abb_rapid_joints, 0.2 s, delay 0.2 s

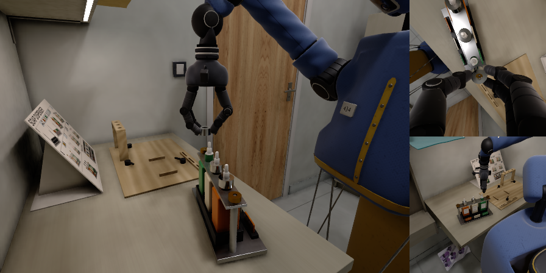R joints 139 21 -120 118 -60 34 -157, 625 -27 235, 1 0 -100, 95 -32 1, 23, tips 0 -23 176, 15 22 177, -15 23 178. Torso joints 556. Base. Camera 733 552 401, -17 -93 -31, -98 18 0
MoveAbsJ [138.8,21.0,-120.0,118.1,-59.9,34.1,-157.3], vmax, fine, tool0;
g_MoveTo 22.5;
Set_thumb [0.0,-22.7,175.5];
Set_index [15.2,21.9,177.1];
Set_middle [-15.2,22.8,177.8];
Set_torso [556.3];
Set_base [0.0,0.0,0.0];

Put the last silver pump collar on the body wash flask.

MoveAbsJ [138.4,19.7,-119.5,118.7,-58.4,33.8,-165.5], vmax, fine, tool0;
g_MoveTo 7.4;
Set_thumb [0.0,-7.1,169.7];
Set_index [15.2,12.1,174.0];
Set_middle [-15.2,7.8,172.8];
